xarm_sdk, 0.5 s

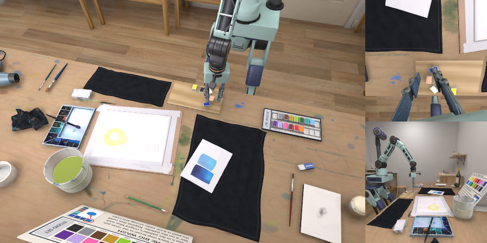R 481 -57 75, 0 1 -100, 25 -97 -1, 38. Base. Camera 1176 5 936, -52 -16 -84, -26 97 -2
arm.set_servo_cartesian([480.7, -57.0, 75.4, -179.5, 0.1, 14.8])
arm.set_gripper_position(235)
base.move(0.0, 0.0, 0.0)

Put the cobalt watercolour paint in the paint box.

arm.set_servo_cartesian([482.0, -84.3, 57.2, -179.5, 0.1, 20.8])
